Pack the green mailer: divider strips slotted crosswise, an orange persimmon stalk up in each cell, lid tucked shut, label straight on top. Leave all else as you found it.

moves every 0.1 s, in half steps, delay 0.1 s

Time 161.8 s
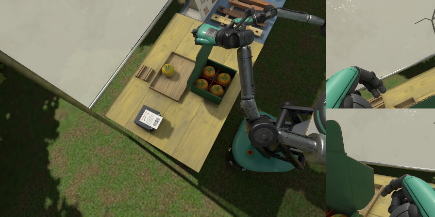C570 R570702428450569447415474546052t515501624i515593625m506544574r490541566l478539559e696690423 L527651385495592539583525450040t515481625i524426625m506426625r490460566l478461559e570660284

R462476535461532508500 Le498496494
R465478532463528508500
R471482524470522506500
R479488516480516503500
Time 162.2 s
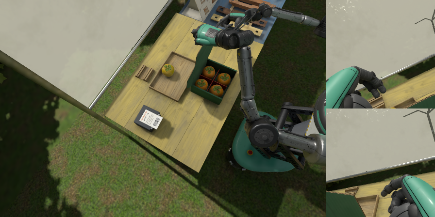C570 R562697435435550443429487569052t515501624i515593625m506544574r490541566l478539559e691691423 L527651385495592539583526450040t515481625i524426625m506426625r490460566l478461559e569659283

hold
R499498502498504501500
hold
R502500499
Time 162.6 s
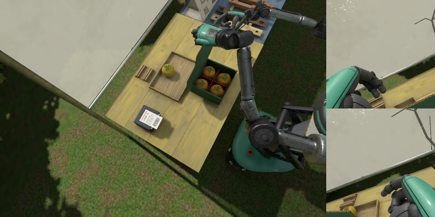C570 R559695437430544443434492575052t515501624i515593625m506544574r490541566l478539559e689691423 L527651385495592539583526450040t515481625i524426625m506426625r490460566l478461559e569659283

hold
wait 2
Rt500499500i501501500m500500503
Rt500496500i503506500m499503518
Rt500491500i506510500m498519539
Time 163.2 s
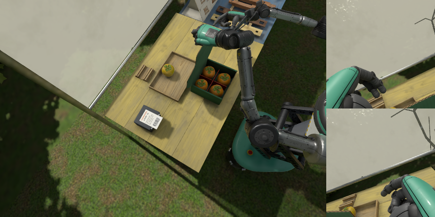C570 R559695437430544444435492575054t515500624i516594625m506543579r490541566l478539559e689691423 L527651385495592539583526450040t515481625i524426625m506426625r490460566l478461559e569659283

Rt500489499i506508500m500551547
Rt500491499i506507499m501555534
hold
Rm501522500
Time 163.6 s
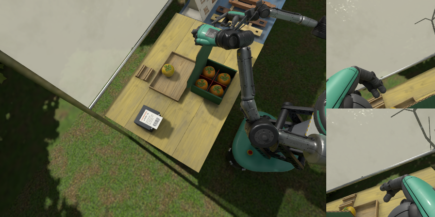C570 R559695437430544444435492575095t515489623i523604625m506593626r490541566l478539559e689691423 L527651385495592539583526450040t515481625i524426625m506426625r490460566l478461559e569659283

hold
hold
hold
Rt500507501i500498500m500497500 L501518504t500496499i500502500m500502500
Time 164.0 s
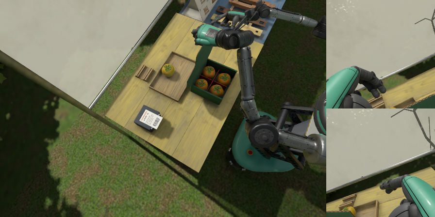C570 R559695437430544444435492575096t515488623i524605624m506606625r490541566l478539559e689691423 L527651385495592539583526450040t515481625i524426625m506426625r490460566l478461559e569659283

Rt500513501i500492501m500491500 L502536508t500494499i500505500m500505500
Rt500516501i500488501m500487500 L502542508t500494500
Rt500514500i500487500m500488500 L501532504i500504500m500505500
Rt500513500i500488500m500488500 L502528501t500497500i500504500m500505500
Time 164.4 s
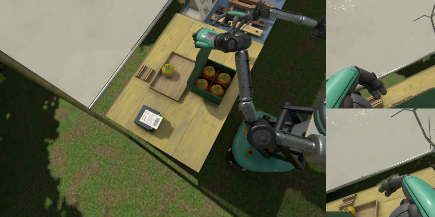C570 R559695437430544444435492575079t515502624i524595626m506596625r490541566l478539559e689691423 L527658386495592539583526450030t515475624i524430625m506430625r490460566l478461559e569663283

Rt500514500i500489500m500488500 L502526499t500496500i500504500m500505500
Rt500508500i500487500m500488500 L502526499t500495500i500504500m500505500
Rt500505500i500488500m500488500 L499522498i500505500m500505500
Rt500503500i500495500m500495500 L499514498t500496500i500505500m500505500
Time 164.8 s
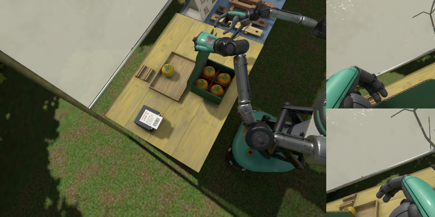C570 R559695437430544444435492575051t515515624i524580625m506582625r490541566l478539559e689691423 L528663386495592539583526450021t515471624i524435625m506436625r490460566l478461559e569666282

Ri500496500m500495500 Lt500496500i500505500m500505500
Rt500503500m500497500 Lt500495500i500505500m500505500
Rt500501500m500498500 Lt500495500i500505500m500505500
Rt501506499i500496499m500497499r500500498l500500499 Lt500495500i500505500m500505500
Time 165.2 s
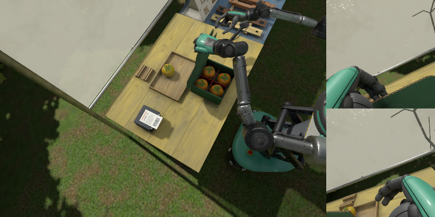C570 R559695437430544444435492575041t515518624i524575625m506575625r490541566l478539559e689691423 L528664386495592539583526450008t515465625i524441625m506443625r490460566l478461559e569667281

Rt500501500i500499500m500499500r500499500l500500501 Lt500495500i500505500m500505500
Rt500504500i500498500m500498500r500500499l501500500 Lt500495500i500505500m500505500
Rt500498501i500502501m500501501r500500501 Lt500495500i500505500m500504500
Lt500496498i499502499m500501499r500500499
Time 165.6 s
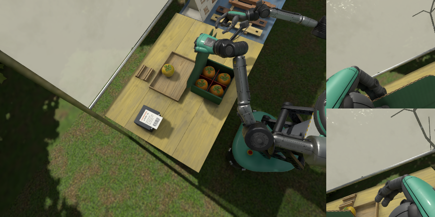C570 R559695437430544444435492575037t515521624i524573625m506574625r490540565l479539559e689691423 L528664386495592539583526450001t515462625i524446626m506447626r490460566l478461559e569667281

Rt500498500m500501500 Lt500491496i499503498m500503497r500500498l501499498
Lt501487494i498504497m500504496r500500497
Lt501488496r500500497l501499497
L511500493503500505500i499505498m499505498r500500497
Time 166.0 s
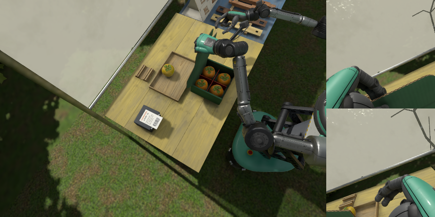C570 R559695437430544444435492575040t515519624i524574626m506574625r490540566l479539559e689691423 L528665386495592539583526450000t515460624i523446625m507447625r490460564l479460557e569667281

L530502482507500511500t501490497i499506498r500500497l501500498
L548504471510500516500r500500497l500500498
L555508467511500518500e493532442
L554514469512500524500r500500497l500500498e496532439
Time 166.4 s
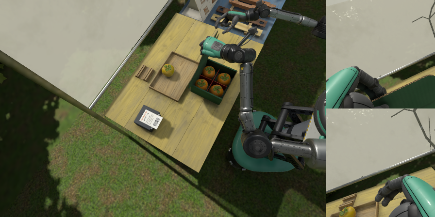C570 R559695437430544444435492575040t515519624i524574626m506574625r490540566l479539559e689691423 L534665382487589544580536452000t515460624i524446625m506447625r490460561l479460555e568672275

L550518470516500529500
L545522474519500534500r500499497l500499498
L540528477522500538500
L529534484523500540500
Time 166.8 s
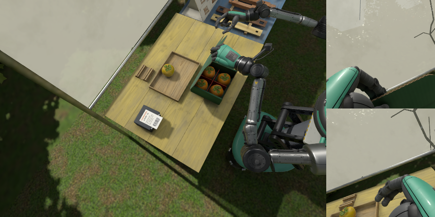C570 R559695437430544444435492575040t515519624i524574626m506574625r490540566l479539559e689691423 L544668376465574557567562460000t516460624i524446625m506447625r490459558l478460553e569682259

L518540491523500541500m500506497r500499499l500499499
L510546497523500541500e528560466
L502554501523500541500t500494498i498509497r500499499l500499499e534562472
L493562506523500540500t500492497i498508497r499499499e539566484
